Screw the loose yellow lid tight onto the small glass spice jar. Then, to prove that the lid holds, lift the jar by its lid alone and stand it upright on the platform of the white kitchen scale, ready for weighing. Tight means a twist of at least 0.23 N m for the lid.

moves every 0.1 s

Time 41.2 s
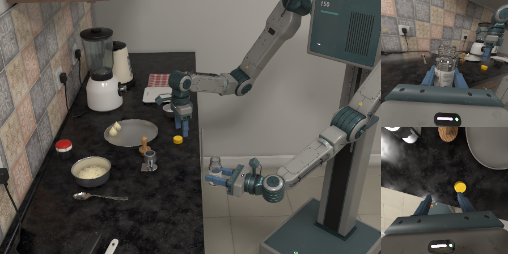C530 R486723628500600500461501592065e551695685 L511715546409500542542500591041e631685573

R486515542
R490511531
R494507521
R497502511
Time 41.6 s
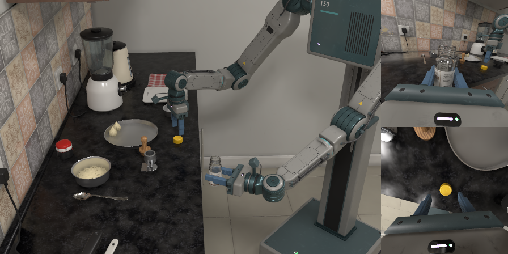C530 R482727639500600500461501592065e549693697 L511715547409500542542500591041e631685573

R500500505
hold
hold
hold
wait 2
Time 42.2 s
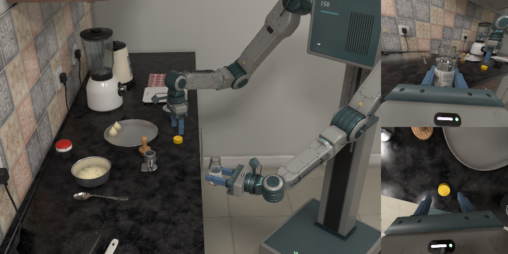C530 R482727640500600500461501592065e548693699 L511715547409500542542500591041e631685573

R502498499
hold
hold
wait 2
R502501500500500500489
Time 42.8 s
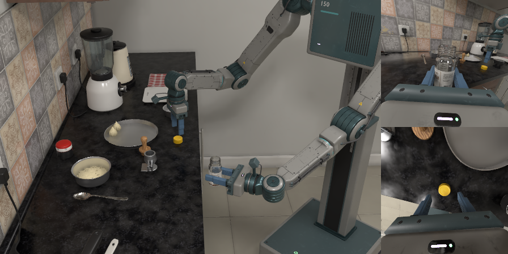C530 R482727639500600500461500592065e549693698 L511715546409500542542500591041e631685573

R502505500
R502512500
R501517500
R501520500
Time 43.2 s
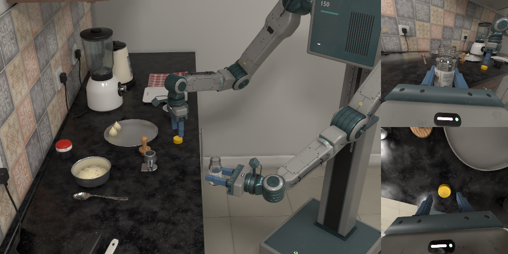C530 R482731639501600500461500592054e550694698 L511715546409500542542500591041e631685573

R501520499
R502517500
R502514500
R502509500
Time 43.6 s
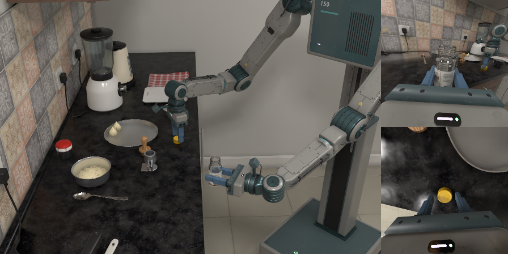C530 R482738639501600500461500592054e551695697 L511715546409500542542500591041e631685573

R501506500
hold
hold
hold
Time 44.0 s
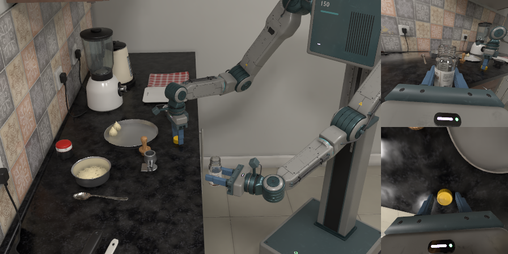C530 R482740639500600500461500592054e552695697 L511715546409500542542500591041e631685573

R502498500500500500460
R502498500500500500460
R502498500500500500460
hold
R501498500500500501460
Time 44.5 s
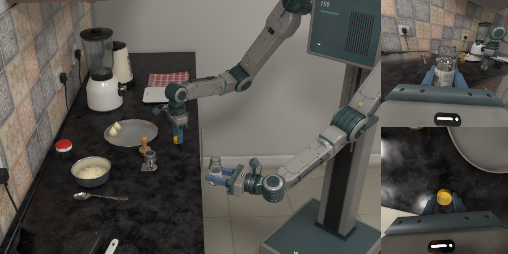C530 R482740639501600500461501592038e552695697 L511715546409500542542500591041e631685573

R501498500500500501490
R501499501500500500490
R502499501500500500490
R502500501
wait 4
R502495498
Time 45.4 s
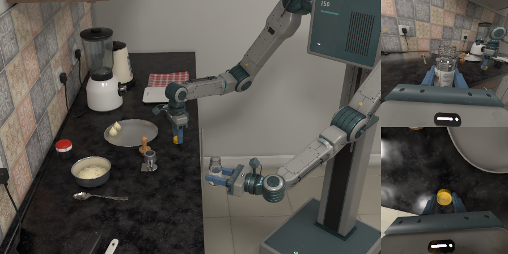C530 R482740639500600500461500592038e552695697 L511715546409500542542500591041e631685573

R503489496
R505476491
R507464485
R510455477
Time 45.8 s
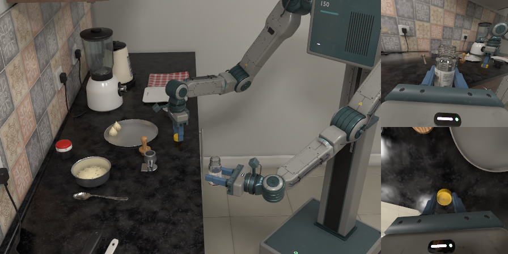C530 R483734637500600500461500592038e551695695 L510715547409500542542500591041e631685573

R513450468500499500500
R517450457498497502500
R519452447496496503500
R522457438493495505500
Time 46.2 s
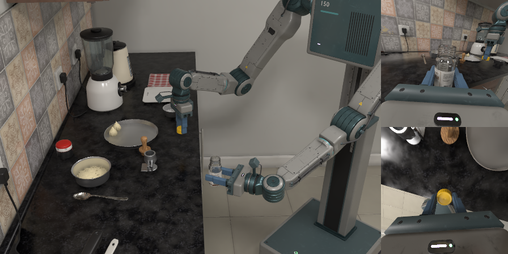C530 R488718623498600498459501591038e551694683 L511715546409500542542500591041e631685573

R524461433492494507500
R526463430492493507500
R526464429493494507500
R526464429495494507500
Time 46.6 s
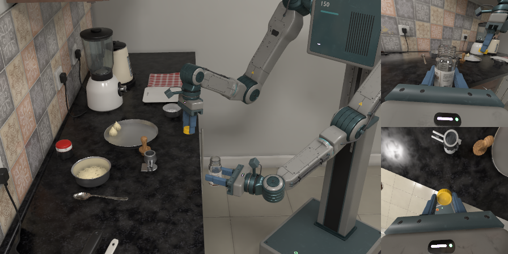C530 R495706600491599489452506588038e557694663 L511715546409500542542500591041e631685573

R526466429496495506500
R527467430498496504500
R527470431500497501500
R527474435502497499500
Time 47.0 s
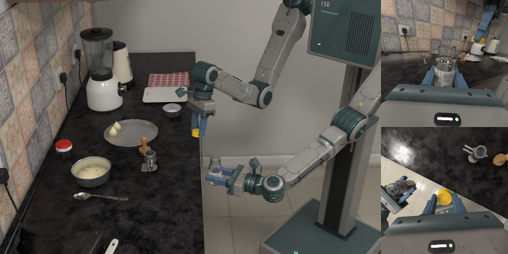C530 R503695576487598486447506585038e565688640 L511715546409500542542500591041e631685573

R526479439504496498500
R525485444506495496500
R523491449508494494500
R521495455509495493500
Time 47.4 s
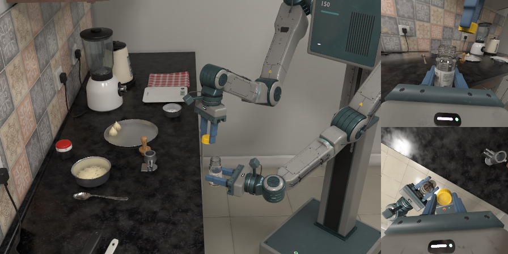C530 R511690556492599492443502582038e568676622 L511715546409500542542500591041e632685573

R519498462509496492500
R515499471506497494500
R511499480
R506499490
